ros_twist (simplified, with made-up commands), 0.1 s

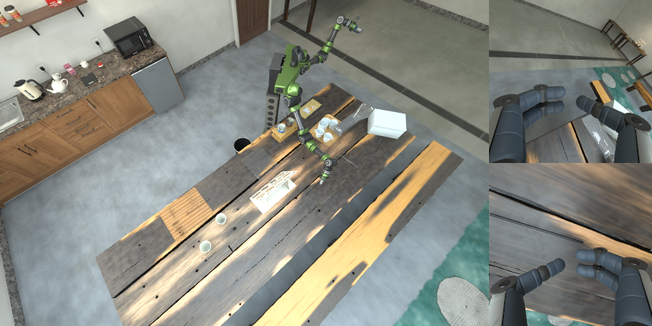R 492 -755 88, -1 1 -100, 15 99 1, 14, tips 0 -16 129, 12 15 131, -12 15 131. L 583 654 599, 84 20 -51, 42 -83 37, 14, tips 0 16 129, 12 -15 131, -12 -15 131. Base. Camera 122 -1601 1850, -18 43 -89, 96 27 -6

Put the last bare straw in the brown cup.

right_twist: {linear: {x: 0.004, y: -0.001, z: -0.037}, angular: {x: 0.00, y: 0.00, z: 0.00}}
right_gripper: {position: 0.014}
right_thumb: {thumb_x: 0.000, thumb_y: 0.000, thumb_z: 0.000}
right_index: {index_x: 0.000, index_y: 0.000, index_z: 0.000}
right_middle: {middle_x: 0.000, middle_y: 0.000, middle_z: 0.000}
left_twist: {linear: {x: 0.000, y: 0.000, z: 0.000}, angular: {x: 0.00, y: 0.00, z: 0.00}}
left_gripper: {position: 0.015}
left_thumb: {thumb_x: 0.000, thumb_y: 0.000, thumb_z: 0.000}
left_index: {index_x: 0.000, index_y: 0.000, index_z: 0.000}
left_middle: {middle_x: 0.000, middle_y: 0.000, middle_z: 0.000}
cmd_vel: {linear: {x: 0.000, y: 0.000}, angular: {z: 0.00}}
